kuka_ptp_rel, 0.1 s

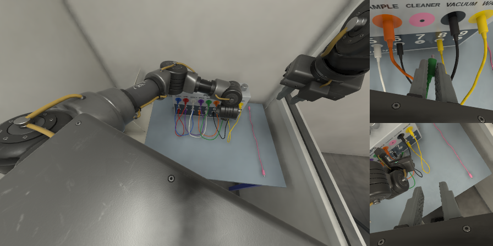R joints 136 17 -106 124 -69 16 16, 465 -111 1350, 35 0 -94, 0 -100 -1, 25. L joints 73 4 -95 82 -72 -50 -15, 606 23 1018, 58 2 -82, 5 -100 1, 13. Torso joints 928. Base. Head 28 58. Camera 111 32 1609, 46 25 -85, 47 -88 0

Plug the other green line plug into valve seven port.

R: PTP_REL {A1 0.05, A2 0.02, A3 0.01, A4 -0.07, A5 -0.02, A6 0.08, A7 -0.07}
L: PTP_REL {A1 -2.35, A2 -2.36, A3 -1.37, A4 -6.32, A5 3.37, A6 -3.29, A7 0.04}
L: GRIP(6.8)
